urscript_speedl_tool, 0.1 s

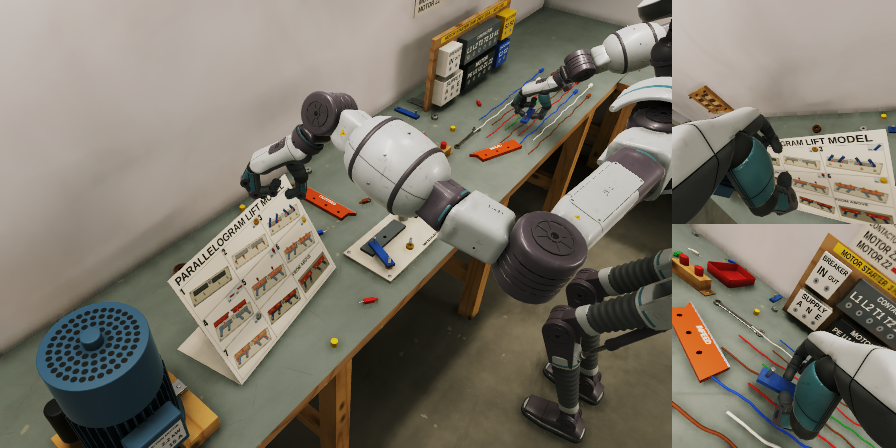R 699 1031 1737, -1 100 -1, -83 0 56, 9, tips 24 37 133, 27 77 135, 9 55 80. L -127 739 906, 0 100 0, 100 0 0, 21, tips 24 -29 133, 25 -88 135, 9 -54 92. Base. Camera 1085, 0 67 74, 100 0 0

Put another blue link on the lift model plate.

speedl(in_tool([0.242, -0.001, -0.056, -0.02, 0.03, 0.62]), a=5) # right
rq_move(255) # right
set_thumb([0.000, 0.000, 0.000]) # right
set_index([0.000, 0.000, 0.000]) # right
set_middle([0.000, 0.000, 0.000]) # right
speedl(in_tool([0.000, 0.000, 0.000, 0.00, 0.00, 0.00]), a=5) # left
rq_move(209) # left
set_thumb([0.000, 0.000, 0.000]) # left
set_index([0.000, 0.000, 0.000]) # left
set_middle([0.000, 0.000, 0.000]) # left
set_base([0.000, 0.000, 0.00])
